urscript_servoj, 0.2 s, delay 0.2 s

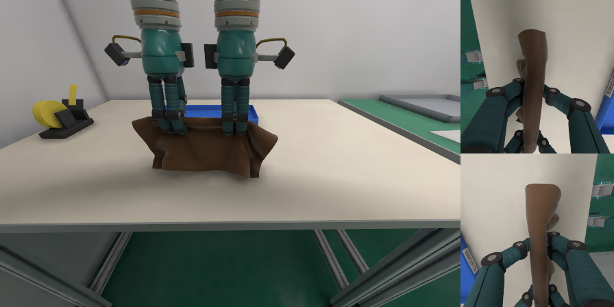R joints 101 36 -82 91 91 -80 -102, 468 -8 98, 1 0 -100, -100 2 -1, 1, tips 0 -12 143, 12 6 144, -12 7 144. L joints 84 45 -63 99 -99 95 69, 474 102 100, 1 2 -100, 100 -1 1, 1, tips 0 9 143, 12 -8 144, -12 -10 145. Torso joints 460. Base. Head 0 34. Camera 195 0 225, 83 0 -56, 0 -100 0
servoj([1.7628, 0.6219, -1.4388, 1.5941, 1.5943, -1.4006, -1.7787]) # right
rq_move(253) # right
set_thumb([0.000, -0.012, 0.143]) # right
set_index([0.012, 0.006, 0.144]) # right
set_middle([-0.012, 0.007, 0.144]) # right
servoj([1.4694, 0.7914, -1.0972, 1.7279, -1.7354, 1.6556, 1.2055]) # left
rq_move(253) # left
set_thumb([0.000, 0.009, 0.143]) # left
set_index([0.012, -0.008, 0.144]) # left
set_middle([-0.012, -0.010, 0.145]) # left
set_torso([0.460])
set_base([0.000, 0.000, 0.0000])
set_head([0.0009, 0.5998])

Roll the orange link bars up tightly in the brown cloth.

servoj([1.8159, 0.5481, -1.4058, 1.2707, 1.6581, -1.4664, -2.0268]) # right
rq_move(255) # right
set_thumb([0.000, 0.007, 0.134]) # right
set_index([0.012, -0.008, 0.137]) # right
set_middle([-0.012, -0.008, 0.137]) # right
servoj([1.5775, 0.7090, -1.0873, 1.4100, -1.7078, 1.6823, 0.9988]) # left
rq_move(255) # left
set_thumb([0.000, -0.009, 0.133]) # left
set_index([0.012, 0.006, 0.138]) # left
set_middle([-0.012, 0.005, 0.138]) # left
set_base([0.000, 0.000, -0.0002])
